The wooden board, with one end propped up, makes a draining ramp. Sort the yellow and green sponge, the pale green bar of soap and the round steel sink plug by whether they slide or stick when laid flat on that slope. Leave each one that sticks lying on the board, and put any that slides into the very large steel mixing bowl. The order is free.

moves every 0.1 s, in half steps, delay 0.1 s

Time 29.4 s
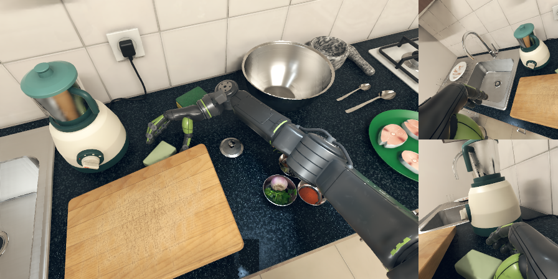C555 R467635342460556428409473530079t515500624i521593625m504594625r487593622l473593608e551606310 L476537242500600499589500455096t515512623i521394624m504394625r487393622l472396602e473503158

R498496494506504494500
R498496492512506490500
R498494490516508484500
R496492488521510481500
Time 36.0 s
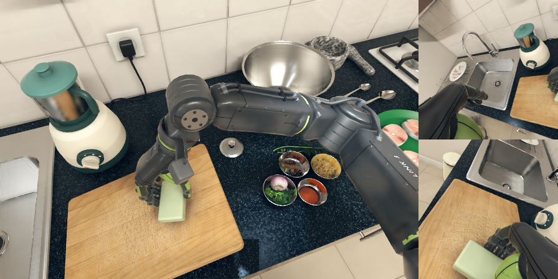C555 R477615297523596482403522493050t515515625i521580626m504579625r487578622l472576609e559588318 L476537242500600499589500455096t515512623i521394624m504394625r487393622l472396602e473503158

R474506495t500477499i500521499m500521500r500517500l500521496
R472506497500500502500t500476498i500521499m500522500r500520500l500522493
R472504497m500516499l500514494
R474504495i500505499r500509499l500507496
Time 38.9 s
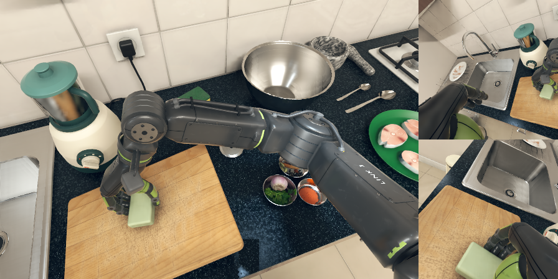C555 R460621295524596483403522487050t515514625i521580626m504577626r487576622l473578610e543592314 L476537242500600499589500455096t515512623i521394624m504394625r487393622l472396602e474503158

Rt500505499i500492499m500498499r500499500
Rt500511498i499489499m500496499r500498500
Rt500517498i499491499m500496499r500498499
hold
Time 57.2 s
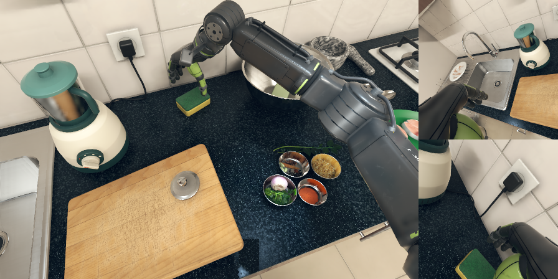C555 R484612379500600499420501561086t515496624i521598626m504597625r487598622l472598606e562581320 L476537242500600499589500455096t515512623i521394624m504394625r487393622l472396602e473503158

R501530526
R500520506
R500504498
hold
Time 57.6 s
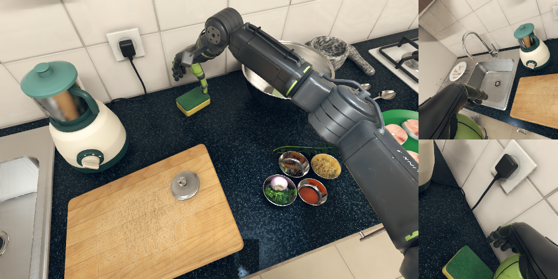C555 R484618385500600500423500563086t515496624i521598626m504597625r487598622l472598606e558583319 L476537242500600499589500455096t515512623i521394624m504394625r487393622l472396602e473503158

hold
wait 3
R500496496500500502500
hold
hold
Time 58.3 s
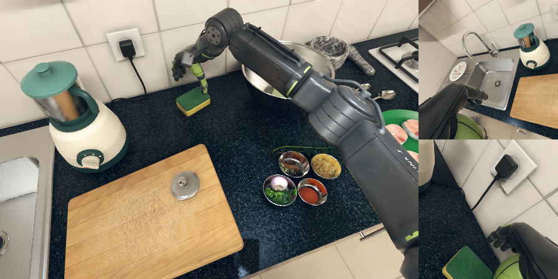C555 R484618385500600500423499563086t515496624i521598626m504597625r487598622l472598606e558583319 L476537242500600499589500455096t515512623i521394624m504394625r487393622l472396602e473503158

R500498496
hold
R500506498t500495500i500504500m500505500r500505500l500504498
R500522500
R500542502500502498500i500503500
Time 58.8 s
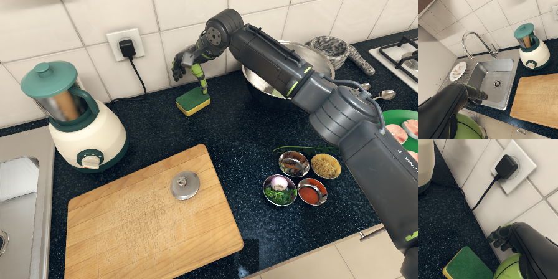C555 R484618385499600500423499563089t515495624i521599626m504598625r487599622l472599605e558583319 L476537242500600499589500455096t515512623i521394624m504394625r487393622l472396602e473503158

R500554502
R502556500
R502548498500500500500
R502538498
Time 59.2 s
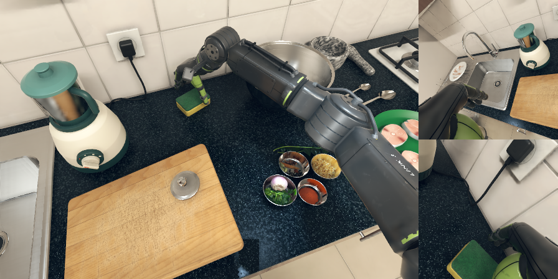C555 R484631386500600500423500564096t515491624i521602625m503602625r487602622l472602604e557588318 L476537242500600499589500455096t515512623i521394624m504394625r487393622l472396602e473503158

R500530496
R500518496
hold
hold
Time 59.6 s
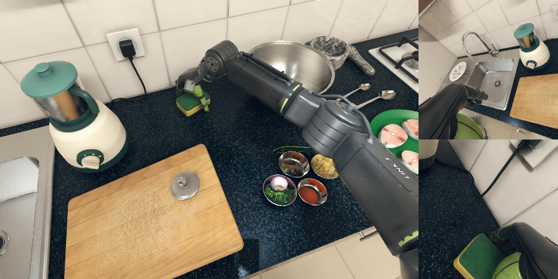C555 R484637386501600500423500564096t515491624i521602625m503602625r487602622l472602604e556590317 L476537242500600499589500455096t515512623i521394624m504394625r487393622l472396602e473503158

R502496498
hold
hold
R500496496
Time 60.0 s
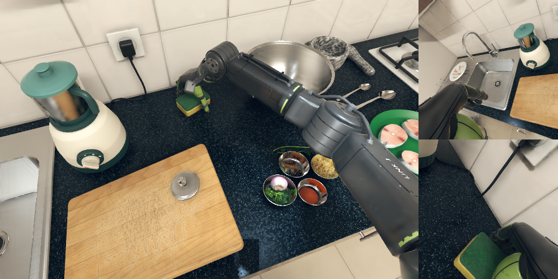C555 R484637386500600500423500564096t515491624i521602625m503602625r487602622l472602604e556590317 L476537242500600499589500455096t515512623i521394624m504394625r487393622l472396602e473503158

Rt500507500i500497500m501493500r500494500l500496502
Rt500513500i500490500m501487500r500488500l500491504
Rt500512500i500489499m500487500r500488500l500491504
Rt500511500i500490500m500487501r500488500l500493503
Rt500513500i500489500m500488500r500488500l501486502
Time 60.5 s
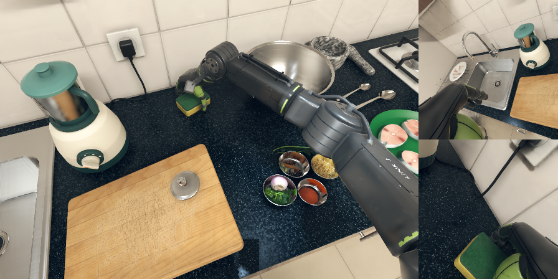C555 R484637386500600500423500564069t515505624i521590625m504587625r487589622l472593608e556590317 L476537242500600499589500455096t515512623i521394624m504394625r487393622l472396602e473503158

Rt500513500i500487500m500488500r500488500l501486501
Rm500495500r500495500
Rt500499500i500495500m500495500r500495500
Ri500495500
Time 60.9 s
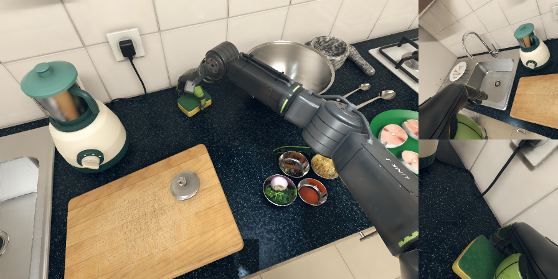C555 R484637386500600500423500564054t515511625i521581626m504580626r487579622l473579609e556590317 L476537242500600499589500455096t515512623i521394624m504394625r487393622l472396602e473503158

Rt501500500i500499500m500499500r500496500l499498500
Rt501508500i500498500m500499500
Rt501514499i500496499m500498499
Rt501517499i499493499m500497499l500499500
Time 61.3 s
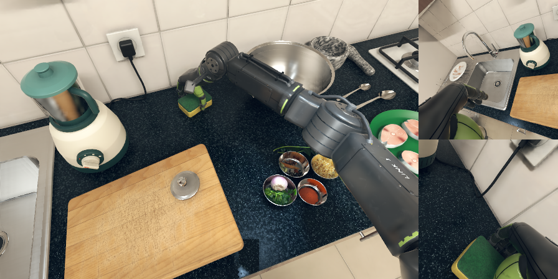C555 R484637386500600500423500564056t515509625i521580626m504578626r487576622l472577609e556590317 L476537242500600499589500455096t515512623i521394624m504394625r487393622l472396602e473503158

Rt500515499i499492499m500495499r500497500l500498500
Rt500513498i500492499m500495499r500496500l500497500
Rt500512498i500492499m500494499r500495500l500496500
Rt500512498i500492499m500494499r500495500
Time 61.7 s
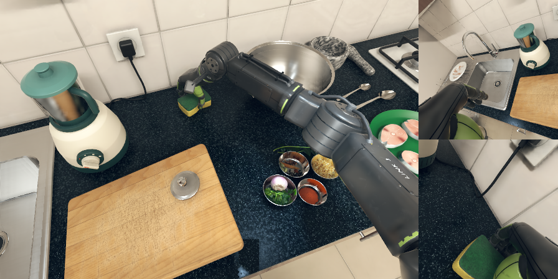C555 R484637386500600500423500564044t516517624i521576625m504576625r487574622l472574609e556590317 L476537242500600499589500455096t515512623i521394624m504394625r487393622l472396602e473503158

Rl500497500
Rt500509499r501496499
R500492498t500506500i500496500m500497500l500498500
R500474498t500504500i500497500
R500452496t500504500r500497500
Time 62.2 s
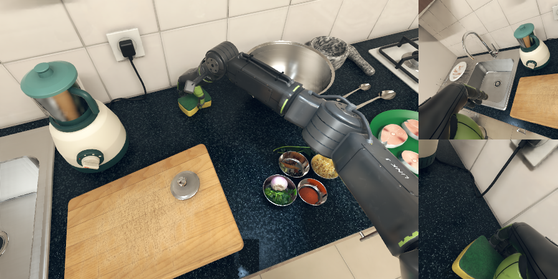C555 R484637386500600500423500564042t516517624i521574625m504573625r488571622l472571609e556589317 L476537242500600499589500455096t515512623i521394624m504394625r487393622l472396602e473503158

R500426490t499504500i500497500l500499500e506468510
R499408482t499504500m500498500r500497500
R493408460500494498500i500498500
R486422436498486496500t499505500
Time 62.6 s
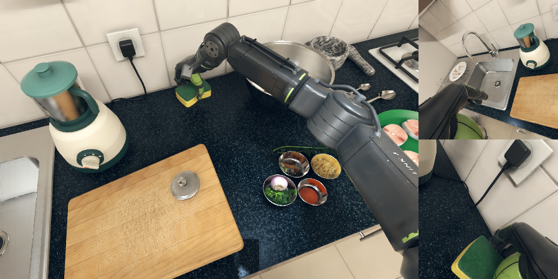C555 R483621383500600500423500564045t516514625i521575626m504573626r487570622l472570609e559583319 L476537242500600499589500455096t515512623i521394624m504394625r487393622l472396602e473503158

R481448415498480494500
R477470401496476494500t500505499
R475484393496474492500m500499499
R475490393496474492500
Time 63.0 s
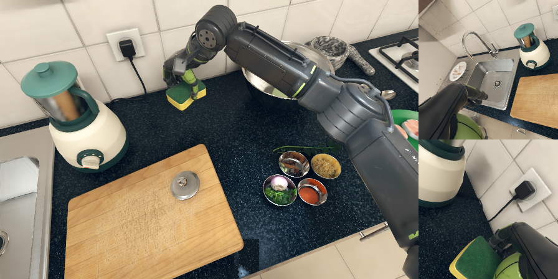C555 R480611368504600500415504553047t515512625i521576626m504573626r487570622l472570609e562582319 L476537242500600499589500455096t515512623i521394624m504394625r487393622l472396602e473503158

R473492391496474492500t500508499i500497499m500498499
R473492391496472494500t500511499i500495499m500497499
R473492393496472494500t500513499i500494499m500496499e484500500
R473492391496474492500t500513499
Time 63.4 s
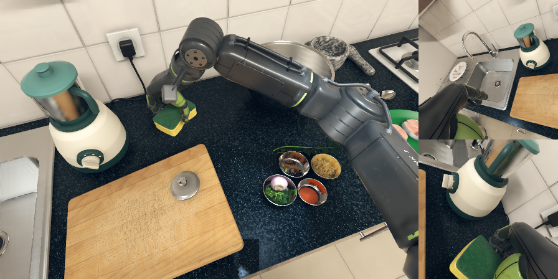C555 R474610345510600499407509535047t516513624i521575625m504573625r487570622l472570609e561583319 L476537242500600499589500455096t515512623i521394624m504394625r487393622l472396602e473503158

R473492391496474492500t500511499
R475492393496474492500t499508500i500496500m500498500
R475490393496474494500t499506500i500497500
R473490393496474494500t499505500i500498500m500499500
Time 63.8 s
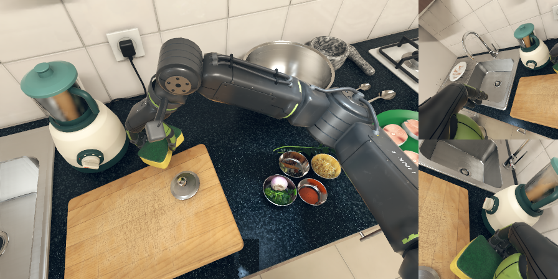C555 R468608319516599500402516514043t516515625i521574626m504572625r487570622l472570609e552584318 L476537242500600499589500455096t515512623i521394624m504394625r487393622l472396602e474504158

R473496395498476494500r500497499l500499500
R475504397498478494500t499505499
R479516415498484496500
R484530437498492498500
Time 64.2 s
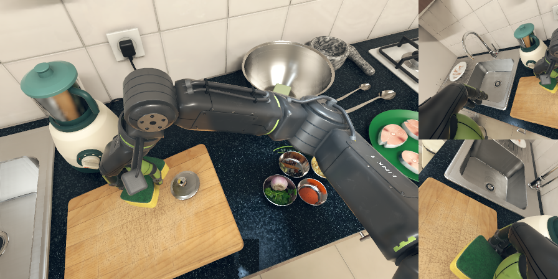C555 R462609297521598502402521496046t516513625i521575626m504573626r487569622l472569609e542586315 L476537242500600499589500455096t515512623i521394624m504394625r487393622l472396602e474504158

R491538464t500506500
R496534486e502510498
R500518496500500500500
hold
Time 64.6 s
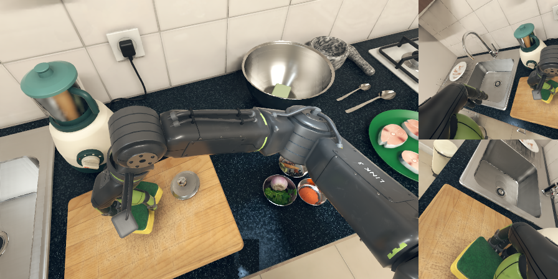C555 R460616291521598502403522494047t516512625i521575626m504573626r487569622l472569609e541589314 L476537242500600499589500455096t515512623i521394624m504394625r487393622l472396602e474504158

R500498498t500509499
Ri500496499m500498499
R500500498i500497500m500498500r500498500
R496508498t499500501i500505501m500506501r500507502l499509501
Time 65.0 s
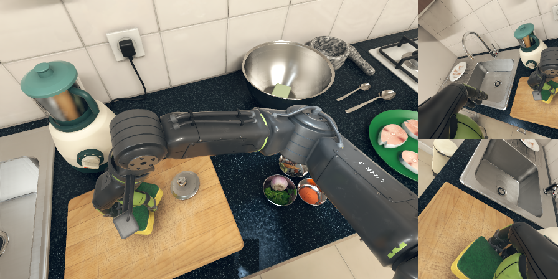C555 R460617291521598501403522494046t516513625i521575625m504573625r487569622l472569609e541589314 L476537242500600499589500455096t515512623i521394624m504394625r487393622l472396602e474504158

R492514496t499485501i500516502m500522502r500520503l498523499
R484516496t499476498i500525499m500528500r501529501l498528496
R476512495t500478497i500525497m500523499r501526498l500521494
R472508495t500487498i500515497m500514498r500517497l502512495
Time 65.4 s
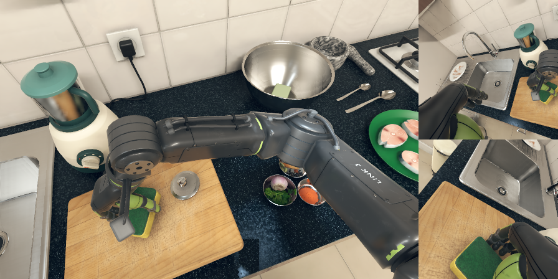C555 R457620291522598501403522494086t515495625i521596627m504597627r487593625l470594607e540590313 L476537242500600499589500455096t515512623i521394624m504394625r487393622l472396602e474504158

R474506497t500496499r500510498l502508496
R474506495r500505499l501504498
R476504495l500502499
R480502495
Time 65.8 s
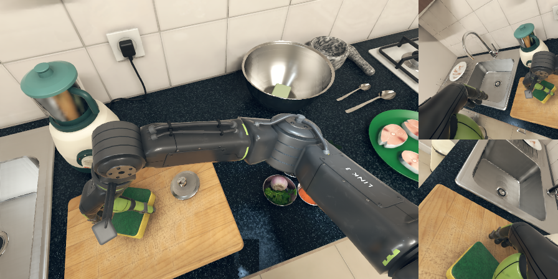C555 R451622291522598501403522494096t515488623i521606624m504606626r488607622l472604603e535591311 L476537242500600499589500455096t515512623i521394624m504394625r487393622l472396602e474504158

R484500498
hold
hold
hold
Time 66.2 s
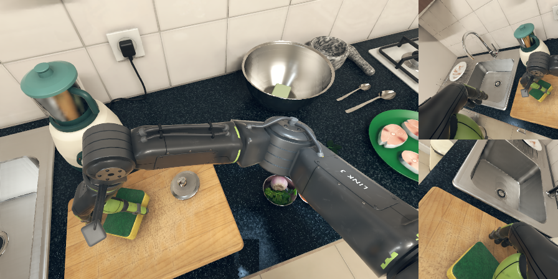C555 R449622291522598501403522494096t515488623i521606624m504606626r488607622l472604602e532591310 L476537242500600499589500455096t515512623i521394624m504394625r487393622l472396602e474504158

hold
hold
R502498498
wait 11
R500476498
R498450498
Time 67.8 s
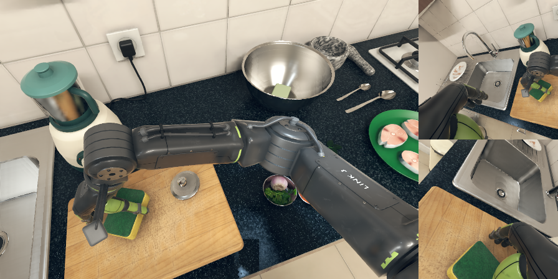C555 R449622291522598501403522494096t515488623i521606624m504606626r488607622l472604602e532591310 L476537242500600499589500455096t515512623i521394624m504394625r487393622l472396602e474504158

R496424498
R498410498502500498500
R500402496
R502404496
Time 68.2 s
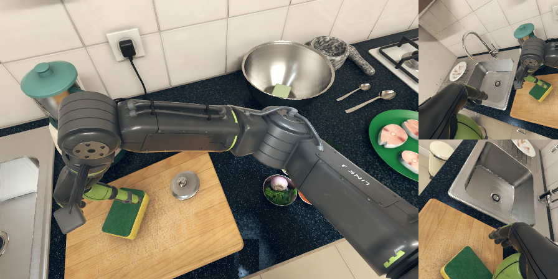C555 R448606291522598502403522494096t515488623i521606624m504606626r488607622l472604602e528585310 L476537242500600499589500455096t515512623i521394624m504394625r487393622l472396602e474504158

R504420496
R502440498
R502466498
hold
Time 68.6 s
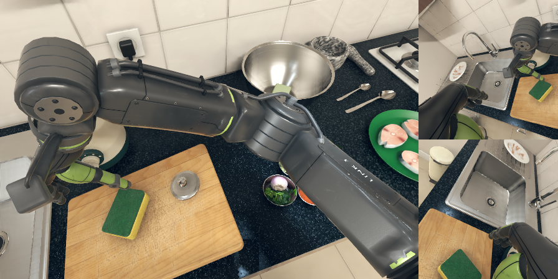C555 R449590291522598502403522494096t515488623i521606624m504606626r488607622l472604602e524576309 L476537242500600499589500455096t515512623i521394624m504394625r487393622l472396602e474504158

hold
hold
hold
hold
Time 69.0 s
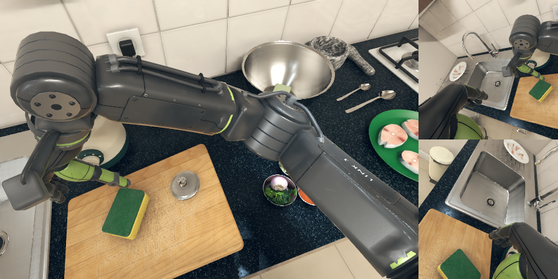C555 R449590291522597502403522494096t515488623i521606624m504606626r488607622l472604602e524575309 L476537242500600499589500455096t515512623i521394624m504394625r487393622l472396602e474504158

R500498496
hold
R500498496
hold
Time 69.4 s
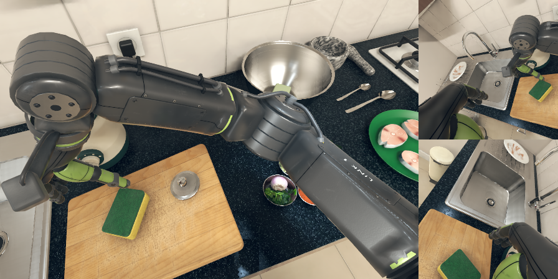C555 R449590291522597502403522494096t515488623i521606624m504606626r488607622l472604602e524575309 L476537242500600499589500455096t515512623i521394624m504394625r487393622l472396602e474504158

hold
hold
hold
hold
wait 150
done
